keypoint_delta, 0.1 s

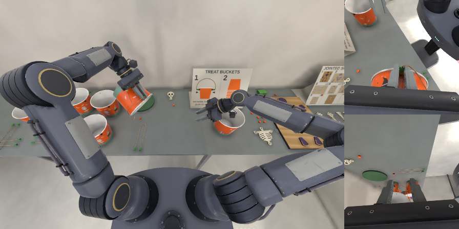R 143 545 379, -66 74 11, -11 5 -99, 36. L -144 444 431, 50 80 -32, -54 0 -84, 11. Base. Head 0 54. Camera 778, 0 81 58, 100 0 0

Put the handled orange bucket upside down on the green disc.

R502498509530525494533525494 L483501497474518513466518493 B500500500 E500500
